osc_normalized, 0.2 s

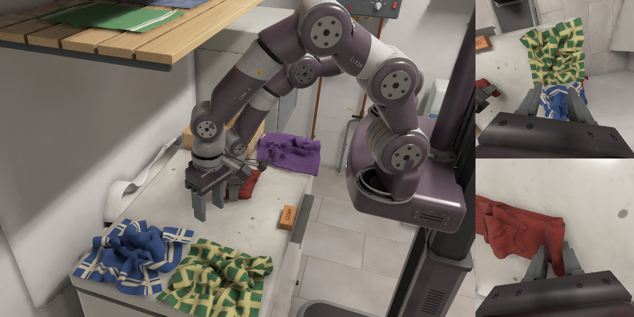R 485 13 17, 7 -16 -98, -47 87 -17, 30. L 425 337 229, 0 0 -100, 34 94 0, 50. Base. Camera 142 968 812, 27 -79 -54, -94 -34 2

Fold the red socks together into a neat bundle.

[0.007, -0.016, 0.001, 0.002, -0.005, 0.001, 0.44, 0.000, 0.000, 0.000, 0.000, 0.000, 0.000, -0.06, 0.000, 0.000, 0.000]
